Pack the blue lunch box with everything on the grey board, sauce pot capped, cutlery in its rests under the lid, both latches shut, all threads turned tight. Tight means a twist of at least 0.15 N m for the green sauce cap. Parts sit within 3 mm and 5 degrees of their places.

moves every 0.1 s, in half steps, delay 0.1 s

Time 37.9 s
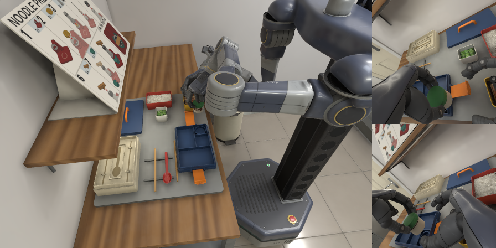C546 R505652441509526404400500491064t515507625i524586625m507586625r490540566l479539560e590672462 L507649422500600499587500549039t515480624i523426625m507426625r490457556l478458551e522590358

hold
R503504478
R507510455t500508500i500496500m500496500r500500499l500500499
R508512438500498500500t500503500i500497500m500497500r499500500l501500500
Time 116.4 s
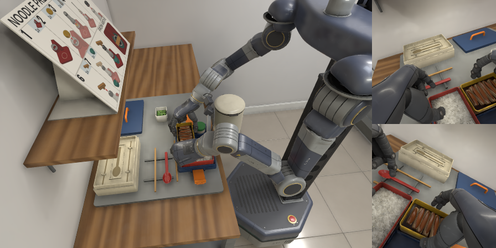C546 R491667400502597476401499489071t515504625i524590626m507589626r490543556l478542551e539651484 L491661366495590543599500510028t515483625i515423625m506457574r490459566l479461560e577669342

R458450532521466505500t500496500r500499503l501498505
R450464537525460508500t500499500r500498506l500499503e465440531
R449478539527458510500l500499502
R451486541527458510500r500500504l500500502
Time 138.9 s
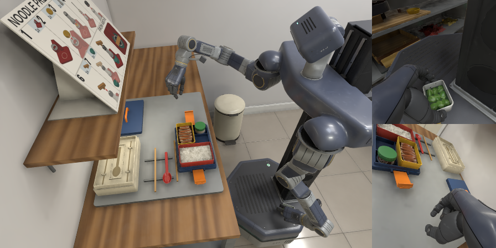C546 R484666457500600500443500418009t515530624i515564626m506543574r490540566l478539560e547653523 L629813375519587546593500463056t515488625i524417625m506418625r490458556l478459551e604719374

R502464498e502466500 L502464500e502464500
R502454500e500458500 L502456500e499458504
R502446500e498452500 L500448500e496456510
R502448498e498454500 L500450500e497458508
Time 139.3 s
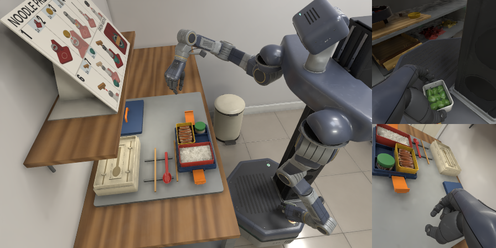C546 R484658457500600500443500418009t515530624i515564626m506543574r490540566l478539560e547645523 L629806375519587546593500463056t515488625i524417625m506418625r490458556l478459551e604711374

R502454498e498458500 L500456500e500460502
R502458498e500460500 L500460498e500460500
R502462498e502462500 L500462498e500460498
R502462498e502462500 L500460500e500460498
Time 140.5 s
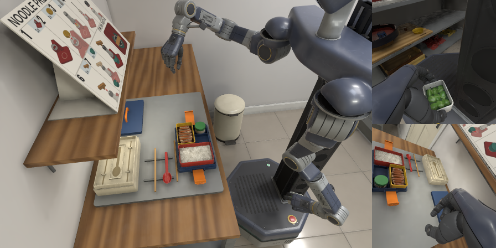C546 R484629457500600500443500418009t515530624i515564626m506543574r490540566l478539560e547617523 L629777375519587546593500463056t515488625i524417625m506418625r490458556l478459551e604684375

R502460498e502460500 L500460500e500460500
R502460498e502460500 L500462500e500460498
R504462499e502464500 L500464500e503460496
R504470499e504468503 L502472498e506462489
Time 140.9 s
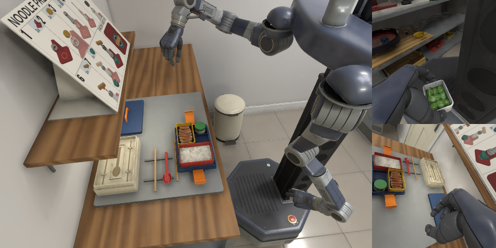C546 R484620457500600500443500418009t515530624i515564626m506543574r490540566l478539560e547608523 L629768375519587546593500463056t515488625i524417625m506418625r490458556l478459551e604675375

R502480498e504478503 L502482498e504474490
hold
hold
hold
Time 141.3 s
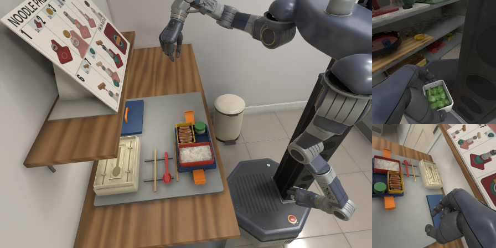C546 R484616457500600500443500418009t515530624i515564626m506543574r490540566l478539560e547604523 L629764375519587546593500463056t515488625i524417625m506418625r490458556l478459551e604669373

hold
hold
L491486482500492500500t502480497r500499500
L478474462500484500500
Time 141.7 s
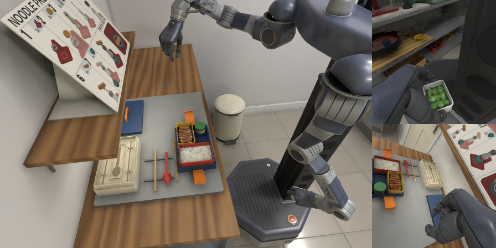C546 R484616457500600500443500418009t515530624i515564626m506543574r490540566l478539560e547604523 L629764374518587547593500464056t515488625i524417625m506418625r490458556l478459551e604669373

L467462442502474500500
L459454429502468500500
L455450424500466500500
L453448424500464500500
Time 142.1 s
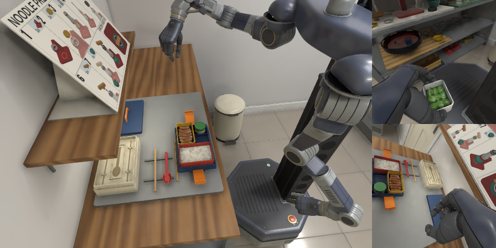C546 R484616457500600500443500418009t515530624i515564626m506543574r490540566l478539560e547604523 L620755361509586549599500483056t516488625i524417625m506418625r490457556l478459551e600670372

L453444426500464502500
L451442427500466502500
L450442431502470500500
L448440433502472500500
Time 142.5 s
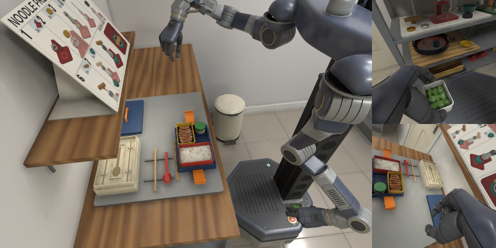C546 R484616457500600500443500418009t515530624i515564626m506543574r490540566l478539560e547604523 L609742344496587550600500509056t516488625i524417625m506418625r490457556l478459551e598670372

L448436435500472502500
L447434439500474502500
L446432443500476502500
L444430446500478500500
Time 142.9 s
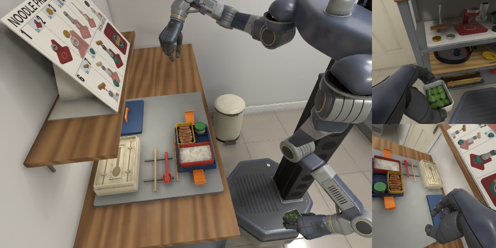C546 R484616457500600500443500418009t515530624i515564626m506543574r490540566l478539560e547604523 L596728330486587548596500529056t516488625i524417625m506418625r490457556l478459551e597669375

L443430450502480500500
L443428452502482502500
L442424454500486502500
L442424458500488502500
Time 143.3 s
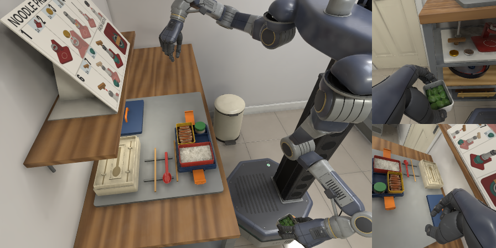C546 R484616457500600500443500418009t515530624i515564626m506543574r490540566l478539560e547604523 L583712319479586546591500542056t516488625i524417625m506418625r490457556l478459551e598669376

L439422462500490500500
L441420464500492500500
L441420466502494502500
L440420470502494502500
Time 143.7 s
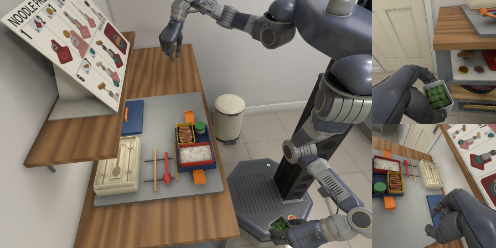C546 R484616457500600500443500418009t515530624i515564626m506543574r490540566l478539560e547604523 L570694311476587544588500548056t516488625i524417625m506418625r490457556l478459551e599670372

L440418472
L440418472500496500500
L437420474
L434420479
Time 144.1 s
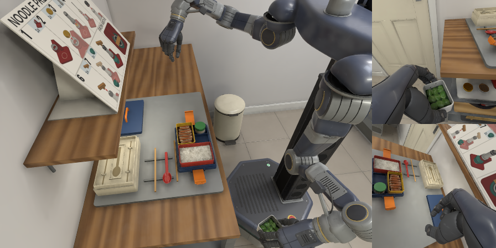C546 R484616457500600500443500418009t515530624i515564626m506543574r490540566l478539560e547604523 L555676305475587543586500550056t516488625i524417625m506418625r490457556l478459551e597672360

L431422489
L427424499500502502500
L425428510500508502500
L424434522502512500500e465486438
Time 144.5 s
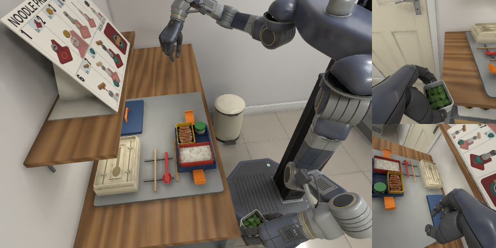C546 R484616457500600500443500418009t515530624i515564626m506543574r490540566l478539560e547604523 L539659303476587543587500549056t516488625i524417625m506418625r490457556l478459551e591671345

L421444538502514500500e467484450
R502502498 L423454553500516502500t500480497
R499516492495498495500 L426466567500520502500
R497530481492496489500 L433478576500524502500
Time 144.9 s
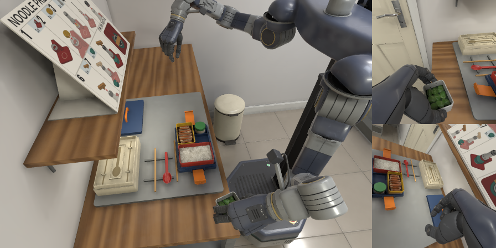C546 R484617457501600500444500417009t515530624i515564626m506543574r490540566l478539560e547604523 L522648313481587546592500538056t516488625i524417625m506418625r490457556l478459551e583668333

R494540477490496486500 L438490583502524502500
R494542475490498486500 L441498588502526500500
R496542475490498486500 L445500590500526500500
R496542475492496487500e486522486 L447502591500526502500
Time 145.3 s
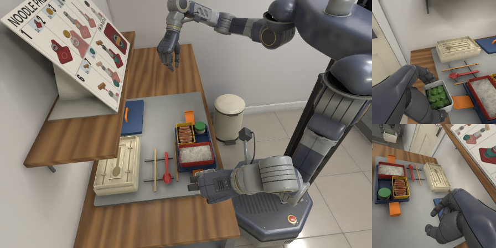C546 R483626451511599492446500416009t515530624i515564626m506543574r490540566l478539560e544610520 L508646332491587549598499519056t515488624i524417625m506418625r490457556l478459551e576666333

R496542475492496487500e484520483 L449504591502526502500
R494542473490496486500e485524481 L449504591502524500500
R494542473490498486500 L447504591500524500500
R494542475490498484500 L447504591500526502500
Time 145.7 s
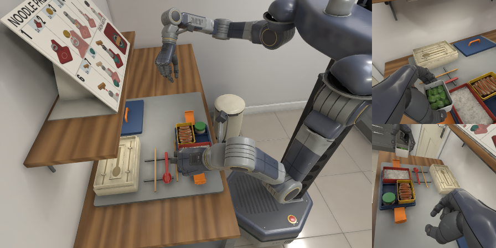C546 R481635445522596486448500415009t515530624i515564626m506543574r490540566l478539560e541615516 L496648353501586550600499500056t515488624i524417625m506418625r490457556l478459551e570665335

R494542475490496484500 L447504591502526502500
R496542475492496487500 L447506591502524500500
R496540477492498489500 L447506591500522500500
R495534479494498489500 L447504591500522502500
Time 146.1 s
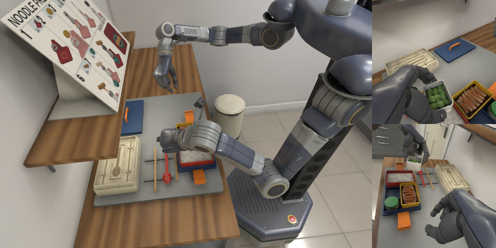C546 R480645440534592480450500413009t515530624i515564626m506543574r490540566l478539560e537621511 L484649373511586549598499480056t515488624i524417625m506418625r490457556l478459551e560661337

R498520488497498493500 L447506591502524502500
L447508591502524500500
R504498499 L449508589502522500500
L452512584502520500500
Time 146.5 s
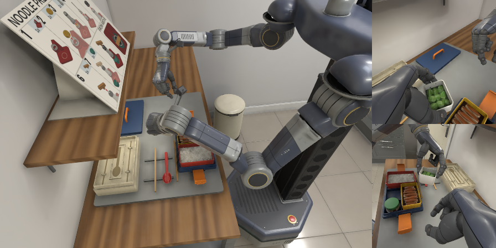C546 R479649438538590479451500413009t515530624i515564626m506543574r490540566l478539560e536624508 L473651394520586547593499462056t515488624i524417625m506418625r490457556l478459551e549654342

L458526572500518502500
L465542557500514502500
L479558531502508500500
L494566509
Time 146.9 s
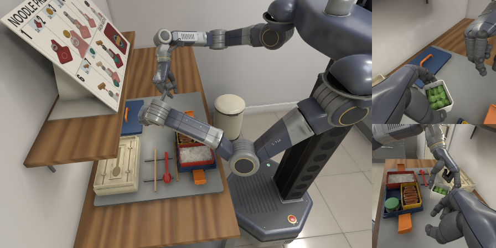C546 R480649438538590478451500413009t515530624i515564626m506543574r490540566l478539560e536624509 L464658409527586543587498451056t515488624i524417625m506418625r490457556l478459551e540646349

L501560496
L503546496
L503534496e507506495
L502524498
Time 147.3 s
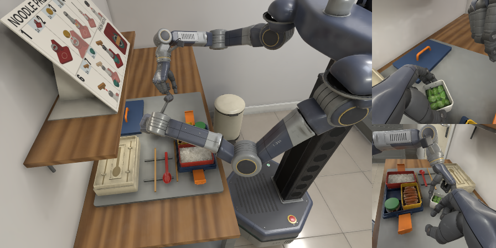C546 R480649438538590479451500413009t515530624i515564626m506543574r490540566l478539560e536624509 L464671410527586544587499450056t515488624i524417625m506418625r490457556l478459551e543649350

L503512496
L502504498
R502498498
hold
